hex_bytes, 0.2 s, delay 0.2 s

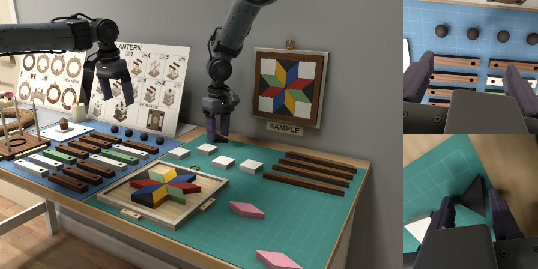R 50 392 1047, 0 100 0, 77 0 64, 47. L -265 280 1076, 10 99 13, 79 0 -62, 94. Base. Camera 1219, 0 35 94, 100 1 0

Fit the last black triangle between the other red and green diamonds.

800800800800800800C5D800800800800800800000800800800
